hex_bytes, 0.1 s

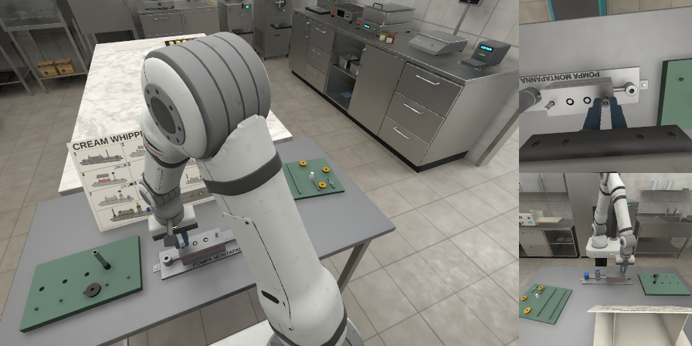R -220 626 382, 0 100 0, -93 0 -37, 14. Base. Camera 715, 0 68 73, 100 0 0

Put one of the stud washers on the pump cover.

7FE80181B800800800E83800800800
